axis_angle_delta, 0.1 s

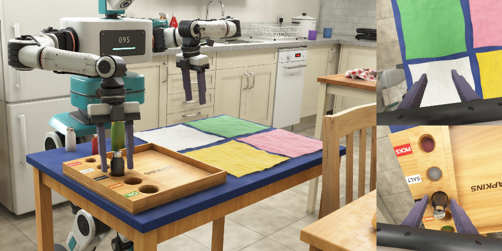R 617 -355 56, 20 -7 -98, 34 94 0, 58. L 383 153 134, 1 17 -98, 100 -2 0, 64. Base. Camera 1566 -1006 480, -70 67 -26, 68 73 3

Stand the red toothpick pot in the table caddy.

right position: -0.1 0.1 0.8; rotation: -0.78 0.20 -0.59 0.1
base: 0.0 0.0 0.0
